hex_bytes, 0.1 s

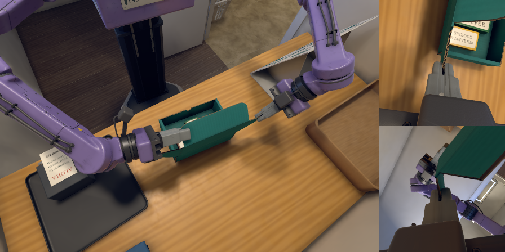R 20 473 199, 94 13 33, -33 67 67, 2. L 254 526 286, -48 86 -13, -45 -11 89, 2. Base. Camera 713, 6 90 42, 100 -7 0

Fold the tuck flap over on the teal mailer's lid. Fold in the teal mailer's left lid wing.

80A81380A8308006E7FEF8038017FB800800800FFE800800800
